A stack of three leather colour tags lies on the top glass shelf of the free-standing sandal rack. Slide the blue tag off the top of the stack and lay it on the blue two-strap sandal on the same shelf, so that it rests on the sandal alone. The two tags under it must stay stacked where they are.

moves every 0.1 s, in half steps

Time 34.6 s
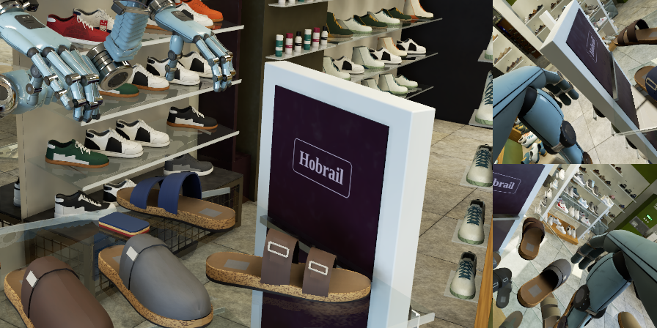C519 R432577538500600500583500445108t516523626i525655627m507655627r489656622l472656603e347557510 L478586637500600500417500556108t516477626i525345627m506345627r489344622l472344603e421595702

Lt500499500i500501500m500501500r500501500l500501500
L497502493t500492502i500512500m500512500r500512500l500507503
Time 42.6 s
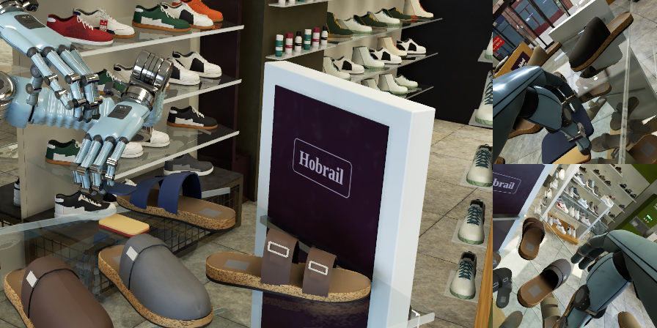C519 R432577538500600500583500445108t516523626i525655627m507655627r489656622l472656603e347557510 L440621575499600500536501593047t516443628i525379627m506379627r489380623l472381606e441618667

L531430492499464503500
L534446493499464503500e503458512
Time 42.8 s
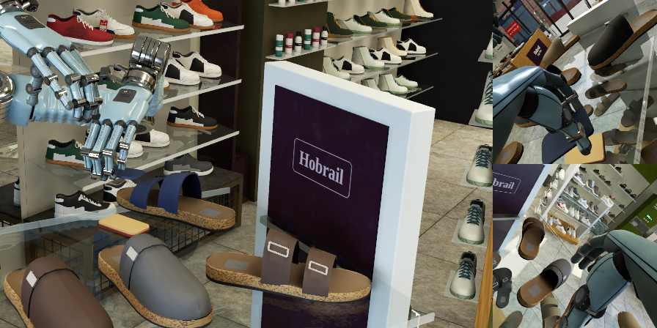C519 R432577538500600500583500445108t516523626i525655627m507655627r489656622l472656603e347557510 L444614574498600499523501597047t516443628i525379627m506379627r489380623l472381606e442613668

L538462494498464501500
L543478494498464501500
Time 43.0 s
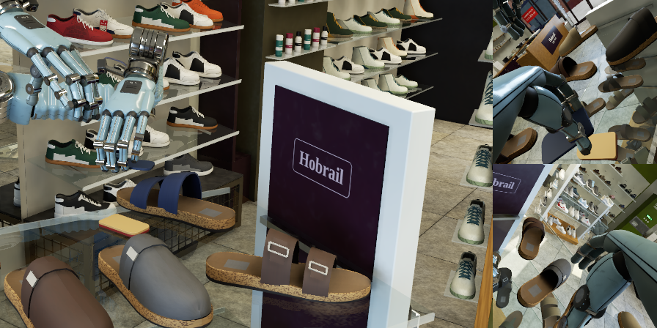C519 R432577538500600500583500445108t516523626i525655627m507655627r489656622l472656603e348557510 L448610573497600499509501600047t516443628i525379627m506379627r489380623l472381606e442609669

L545490493498464501500
L544496491498464501500
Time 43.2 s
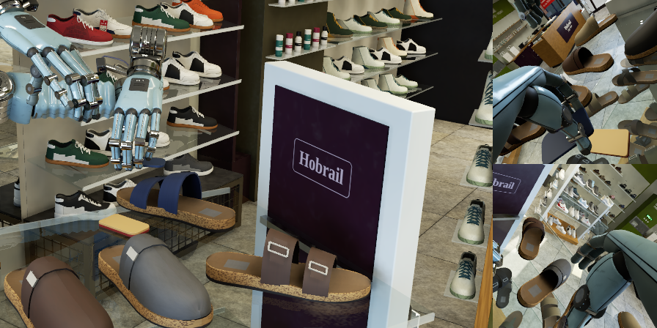C519 R432577538500600500583500445108t516523626i525655627m507655627r489656622l472656603e347557510 L453610572497600498495502600047t516443628i525379627m506379627r489380623l472381606e442607670

L544498491498464501500
L546498493498464501500
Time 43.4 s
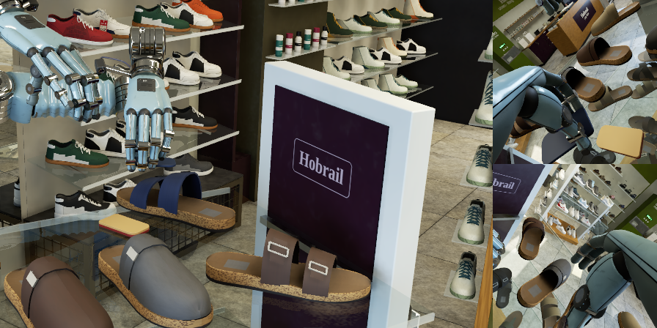C519 R432577538500600500583500445108t516523626i525655627m507655627r489656622l472656603e348557510 L458609571496600497481502598047t516443628i525379627m506379627r489380623l472381606e442606670

L546498491498464501500
L544498491498464501500
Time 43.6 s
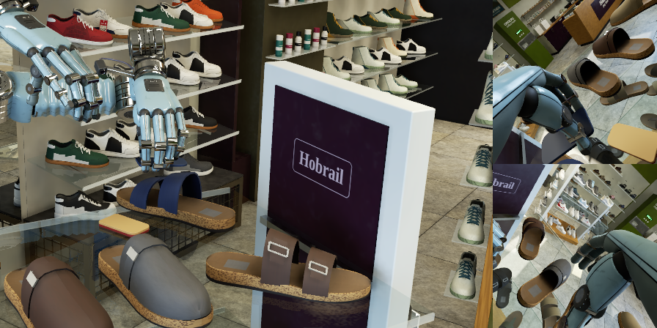C519 R432577538500600500583500445108t516523626i525655627m507655627r489656622l472656603e348557510 L463609570496600496468503595047t516443628i525379627m506379627r489380623l472381606e442605670

L544498491498464501500
L544496491498464501500
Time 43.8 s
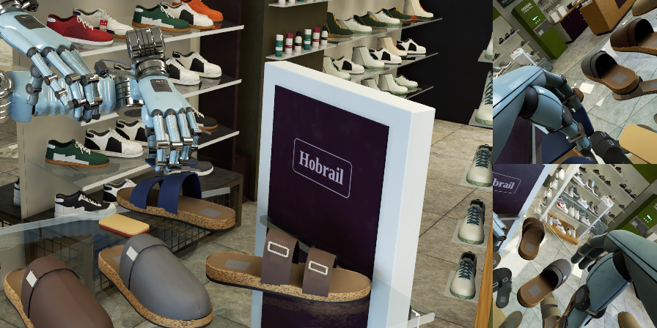C519 R432577538500600500583500445108t516523626i525655627m507655627r489656622l472656603e348557510 L468609569496600495455503589047t516443628i525379627m506379627r489380623l472381606e442604669

L544498491500462500500
L544498491500462500500
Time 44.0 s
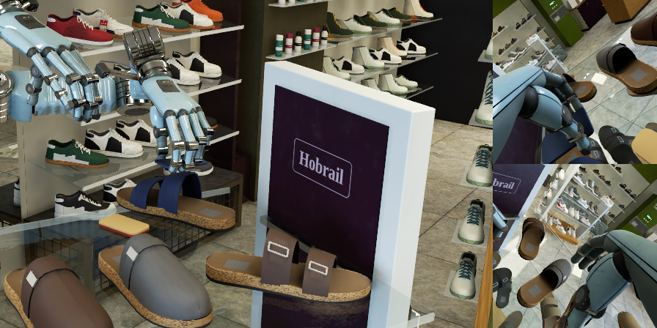C519 R432577538500600500583500445108t516523626i525655627m507655627r489656622l472656603e348557510 L473609568496600494443502582047t516443628i525379627m506379627r489380623l472381606e443603667

L544498491498464501500
L542498492499464503500
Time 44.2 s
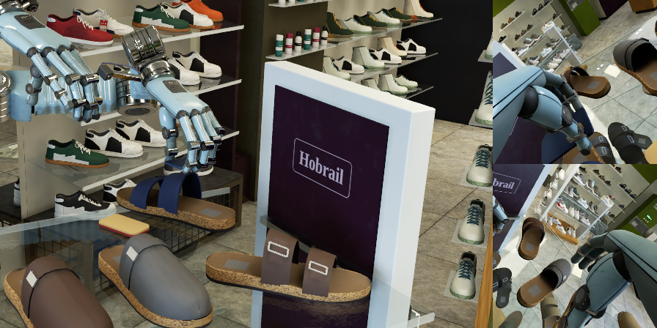C519 R432577538500600500583500445108t516523626i525655627m507655627r489656622l472656603e348557510 L478609567496600493432502573047t516443628i525379627m506379627r489380623l472381606e443602664

L540502493499464503500
L536508494500464500500
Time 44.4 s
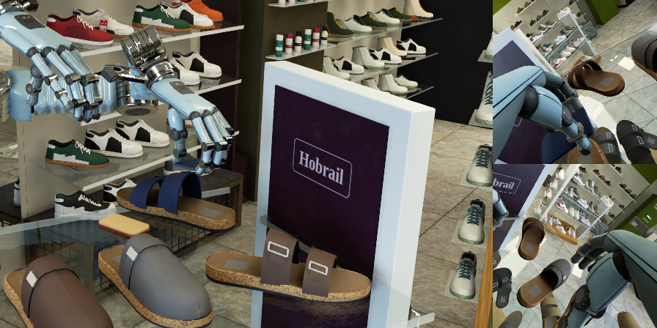C519 R432577538500600500583500445108t516523626i525655627m507655627r489656622l472656603e348557510 L482609567495600492425502566047t516443628i525379627m506379627r489380623l472381606e444601661

L530518499500464500500
L520530503500464500500
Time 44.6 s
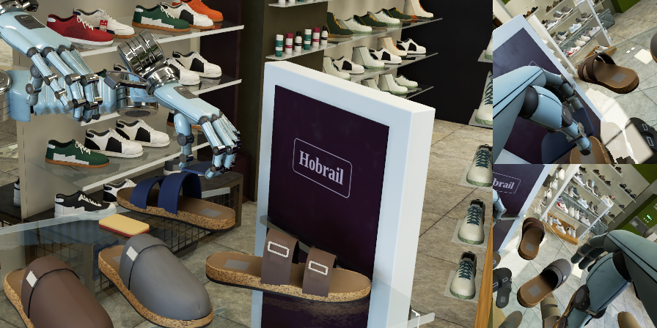C519 R432577538500600500583500445108t516523626i525655627m507655627r489656622l472656603e348557510 L486611567496600491414501552047t516443628i525379627m506379627r489380623l472381606e445601658

L515538505498464501500
L510540505498466501500
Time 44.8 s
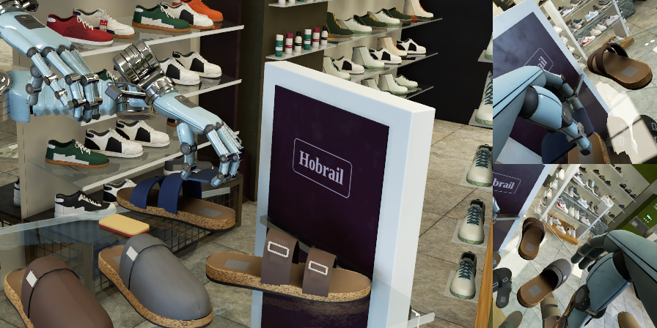C519 R432577538500600500583500445108t516523626i525655627m507655627r489656622l472656603e348557510 L488616567497599490408501539047t516443628i525379627m506379627r489380623l472381606e445603656

L506538504501470502500
L504528505501476502500
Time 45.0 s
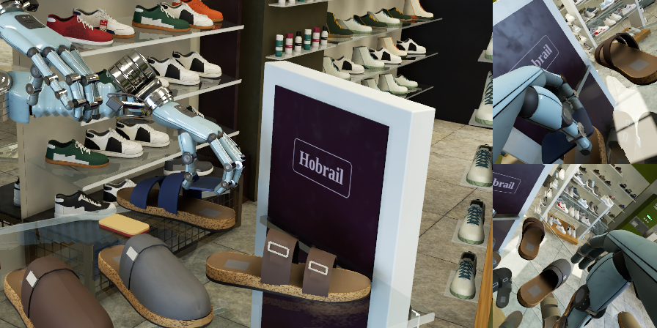C519 R432577538500600500583500445108t516523626i525655627m507655627r489656622l472656603e348557510 L488619568497599490405501531047t516443628i525379627m506379627r489380623l472381606e445604654

L503520503500484500500
L501512502500492500500
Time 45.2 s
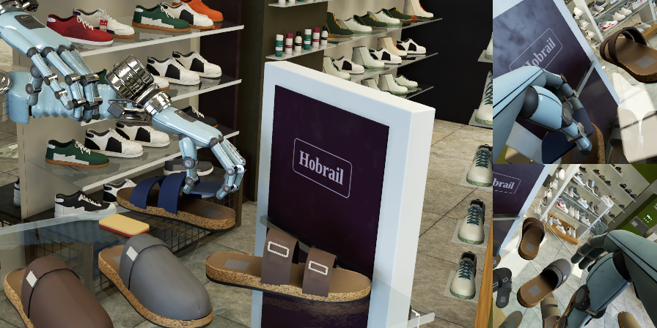C519 R432577538500600500583500445108t516523626i525655627m507655627r489656622l472656603e348557510 L489622568498599490403501524047t516443628i525379627m506379627r489380623l472381606e445605653

hold
L500500500
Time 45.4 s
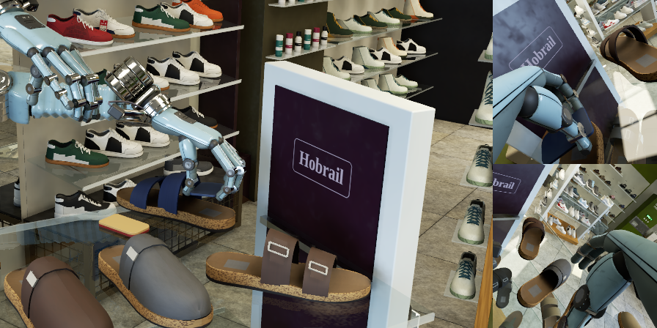C519 R432577538500600500583500445108t516523626i525655627m507655627r489656622l472656603e348557510 L489622568498599490403500524047t516443628i525379627m506379627r489380623l472381606e445606652

hold
hold
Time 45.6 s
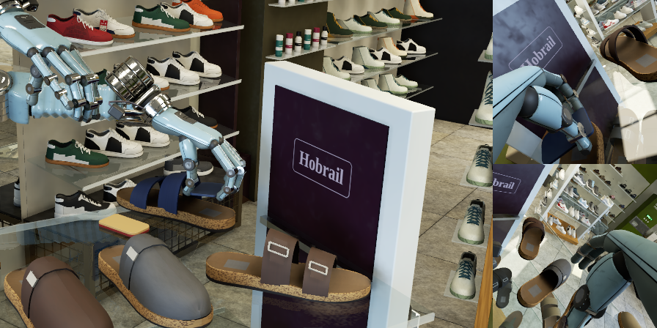C519 R432577538500600500583500445108t516523626i525655627m507655627r489656622l472656603e348557510 L489622568498599490403500524047t516443628i525379627m506379627r489380623l472381606e445606652

L500502500500496500500
L504506499500494500500
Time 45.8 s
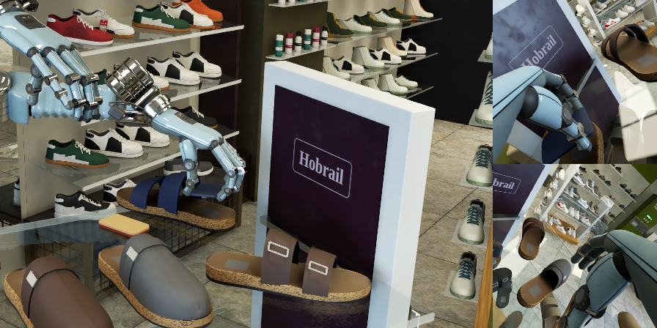C519 R432577538500600500583500445108t516523626i525655627m507655627r489656622l472656603e348557510 L489622568498599490403500523047t516443628i525379627m506379627r489380623l472381606e445606652

L507512497500490500500
L511516496500486500500
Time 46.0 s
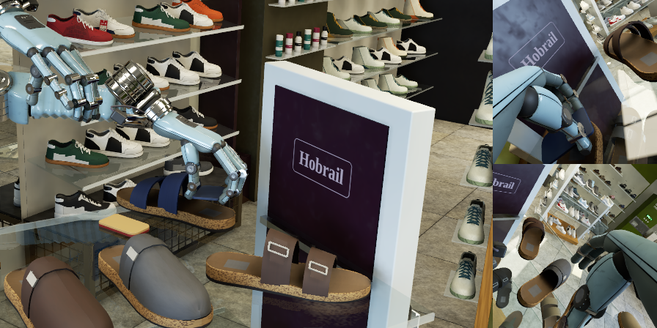C519 R432577538500600500583500445108t516523626i525655627m507655627r489656622l472656603e348557510 L490624568498599490402500518047t516443628i525379627m506379627r489380623l472381606e446606651

L511522496500486500500e500502485
L509528496500488500500
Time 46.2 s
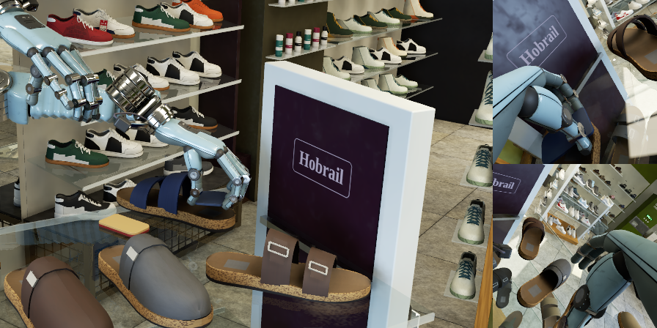C519 R432577538500600500583500445108t516523626i525655627m507655627r489656622l472656603e347557510 L491627567499599490401500513047t516443628i525379627m506379627r489380623l472381606e446607649

L506524500
L503522501500498500500
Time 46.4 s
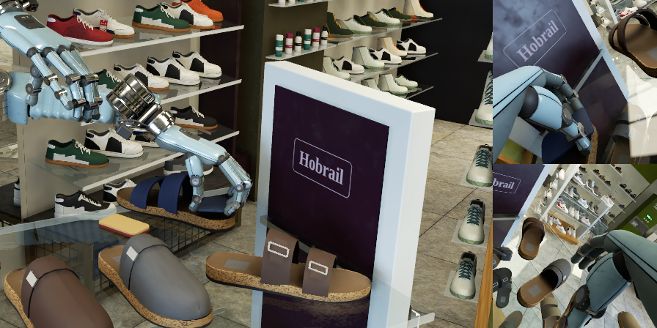C519 R432577538500600500583500445108t516523626i525655627m507655627r489656622l472656603e347556510 L492630567499599490401500511047t516443628i525379627m506379627r489380623l472381606e446608648

L500512500
hold
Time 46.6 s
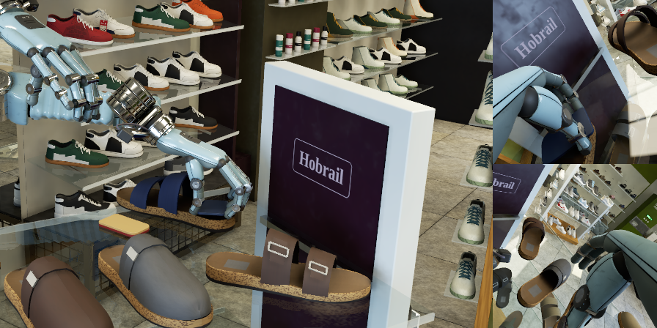C519 R432577538500600500583500445108t516523626i525655627m507655627r489656622l472656603e347557510 L492631567499599490401500511047t516443628i525379627m506379627r489380623l472381606e445609648

hold
L498500501
hold
Lt499495500i500504500r500501500
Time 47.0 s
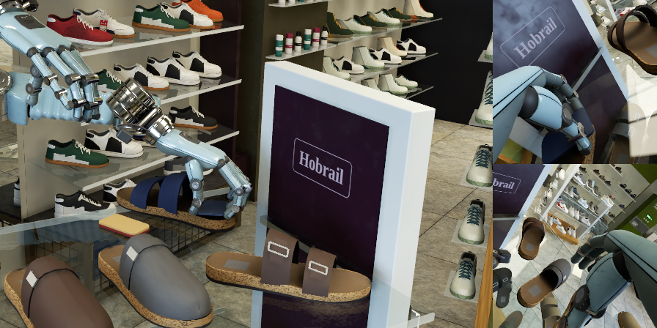C519 R432577538500600500583500445108t516523626i525655627m507655627r489656622l472656603e347556510 L492631567499599490401500511047t516443628i525379627m506379627r489380623l472381606e445609648

Lt500499500i500501500m500501500
Lt500501500i500499500m500499500r500499500l500499500
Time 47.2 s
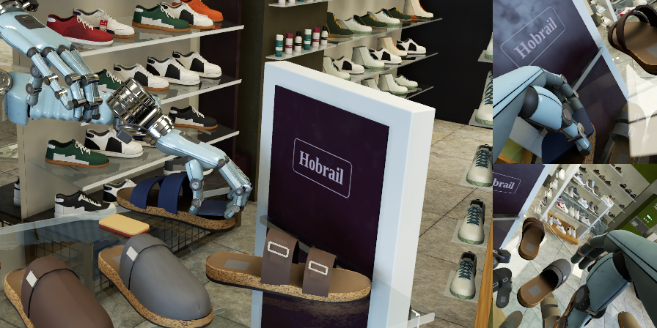C519 R432577538500600500583500445108t516523626i525655627m507655627r489656622l472656603e347556510 L492631567499599490401500511048t516443628i525379628m506379627r489380623l472381606e445609648

Lt500503500i500496500m500496500r500496500l500496500
Lt500505500i500494500m500493500r500493500l500493500
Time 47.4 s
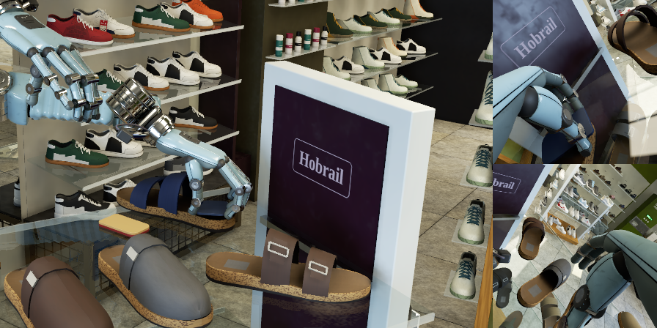C519 R432577538500600500583500445108t516523626i525655627m507655627r489656622l472656603e347556510 L492631567499599490401500511051t516445628i525378628m506378627r489379623l472380606e445609648

Lt500509500i500490500m500491500r500490500l500486500
Lt500507500i500494500m500494500
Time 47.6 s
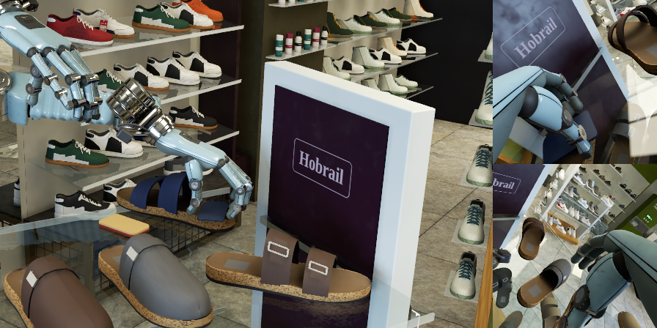C519 R432577538500600500583500445108t516523626i525655627m507655627r489656622l472656603e347556510 L492631567499599490401500511060t516449628i525373628m506372627r489373623l472373606e445609648

Lt500504500l500494500
L500496500l500498500
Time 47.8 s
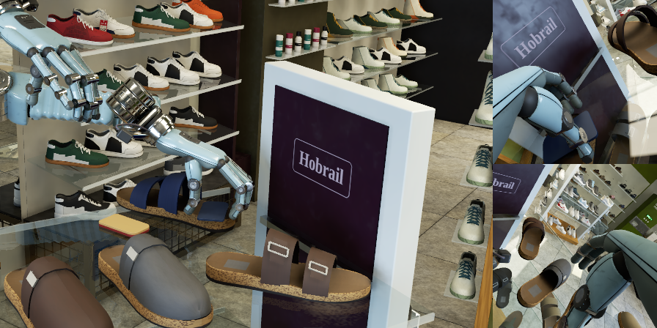C519 R432577538500600500583500445108t516523626i525655627m507655627r489656622l472656603e347556510 L492631567499599490401500511067t516453628i525370628m506370627r489369623l472367606e445609648

L500486500
L498472501
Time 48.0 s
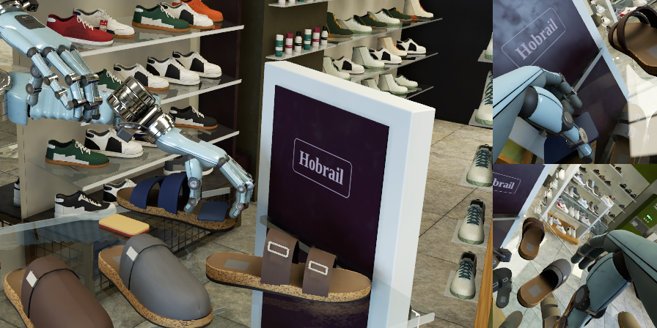C519 R432577538500600500583500445108t516523626i525655627m507655627r489656622l472656603e347556510 L492630567499599490401500511067t516453628i525370628m506370627r489369623l472366606e446608648

L498452501
L494434502
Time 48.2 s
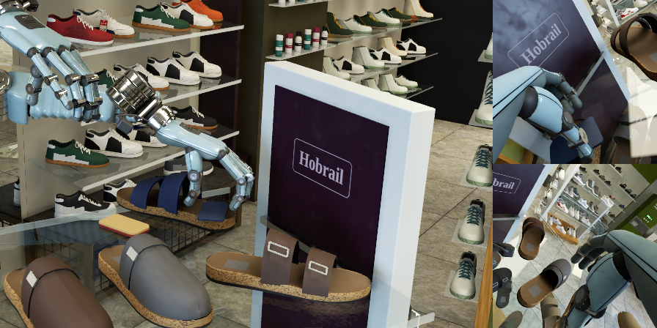C519 R432577538500600500583500445108t516523626i525655627m507655627r489656622l472656603e347556510 L492625567499599489401500511067t516453628i525370628m506370627r489369623l472366606e446606647

L479422506
L464418512498498501500
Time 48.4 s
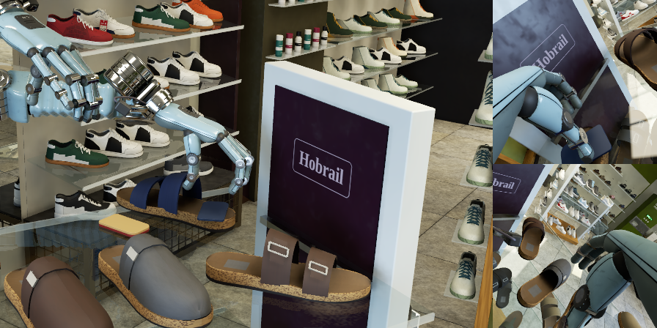C519 R432577538500600500583500445108t516523626i525655627m507655627r489656622l472656603e347556510 L491619567499599490401500511067t516453628i525370628m506370627r489369623l472366606e446602646

L445428519e498452507
L432442524e496442523
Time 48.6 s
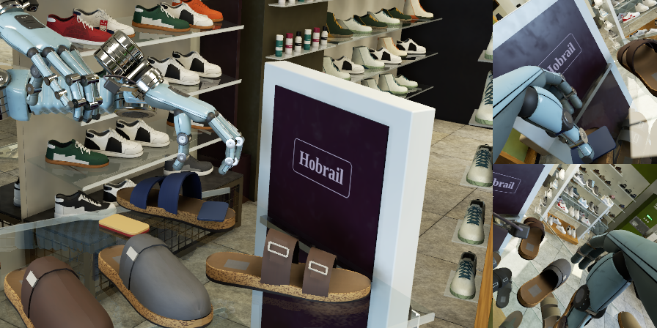C519 R432577538500600500583500445108t516523626i525655627m507655627r489656622l472656603e347557510 L485608569499599489401500510067t516453628i525370628m506370627r489369623l472366606e446597647

L435454525e492438529
L442464523e491444525
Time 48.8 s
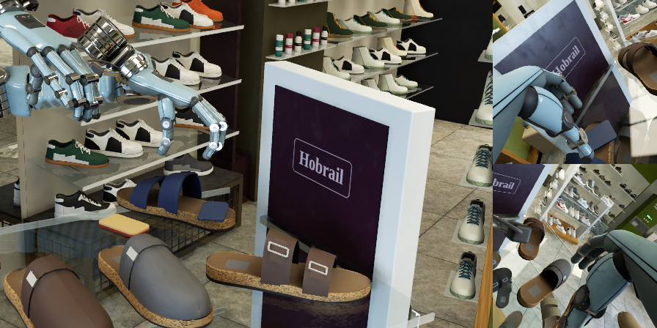C519 R432577538500600500583500445108t516523626i525655627m507655627r489656622l472656603e347556510 L477603572499599488400500510067t516453628i525370628m506370627r489369623l472366606e445590650

L457478517e492462518
L474484510e494472511
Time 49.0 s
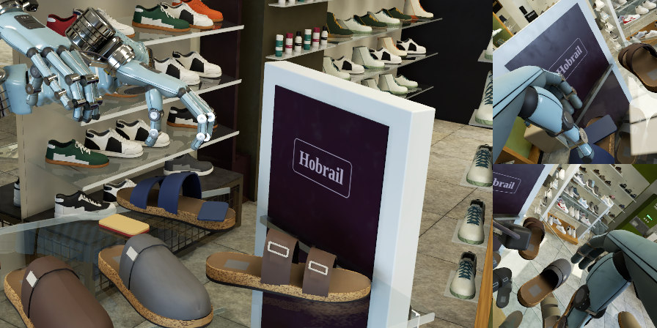C519 R432577538500600500583500445108t516523626i525655627m507655627r489656622l472656603e348557510 L472600574499599489400500510067t516453628i525370628m506370627r489369623l472366606e444586652

L487492505
L494498502
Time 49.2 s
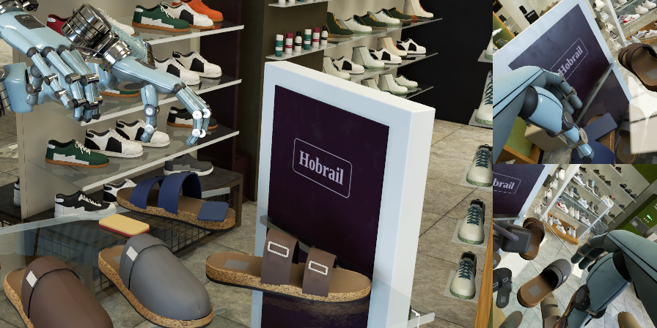C519 R432577538500600500583500445108t516523626i525655627m507655627r489656622l472656603e347556510 L471599575499599489400500510067t516453628i525370628m506370627r489369623l472366606e444584653

hold
hold
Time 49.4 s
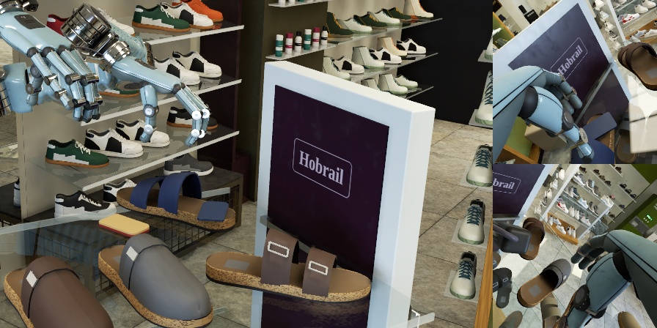C519 R432577538500600500583500445108t516523626i525655627m507655627r489656622l472656603e347556510 L471599575499599489400500510067t516453628i525370628m506370627r489369623l472366606e444584653

L500500500
hold
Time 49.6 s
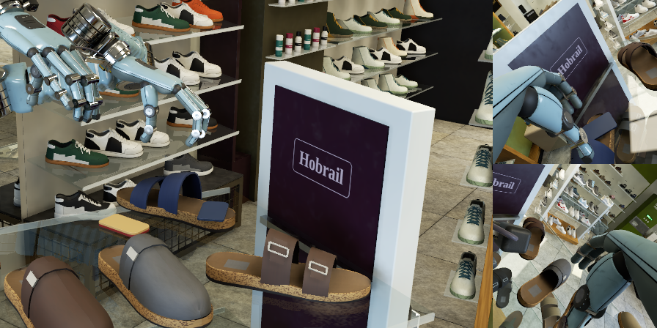C519 R432577538500600500583500445108t516523626i525655627m507655627r489656622l472656603e347556510 L471599575498599489400500510067t516453628i525370628m506370627r489369623l472366606e444584653

hold
hold
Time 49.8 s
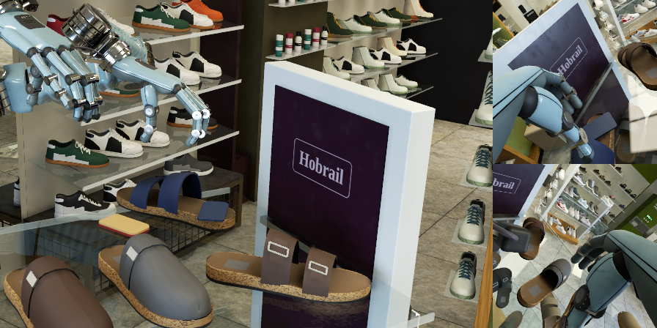C519 R432577538500600500583500445108t516523626i525655627m507655627r489656622l472656603e347556510 L471600575498599489401500510067t516453628i525370628m506370627r489369623l472366606e444584653

hold
hold
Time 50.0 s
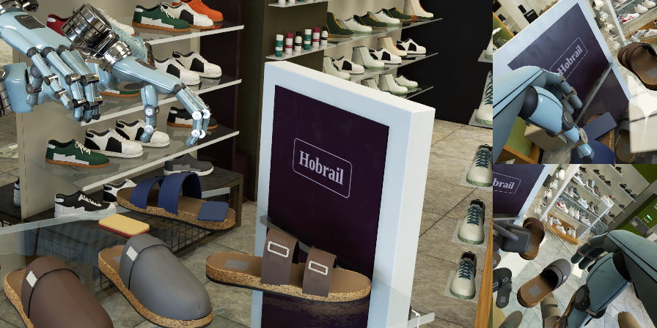C519 R432577538500600500583500445108t516523626i525655627m507655627r489656622l472656603e347556510 L471600575498599489401500510067t516453628i525370628m506370627r489369623l472366606e444584653

hold
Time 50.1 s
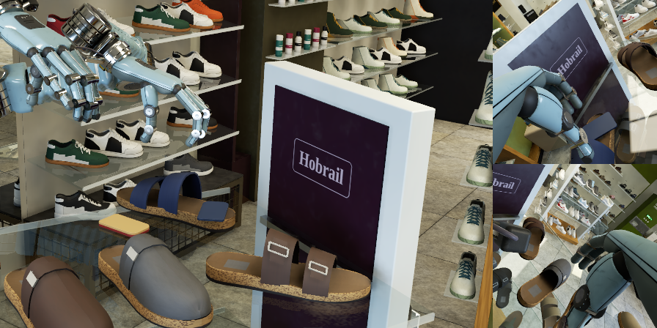C519 R432577538500600500583500445108t516523626i525655627m507655627r489656622l472656603e347556510 L471600575498599489401500510067t516453628i525370628m506370627r489369623l472366606e444584653

hold
hold
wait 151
done
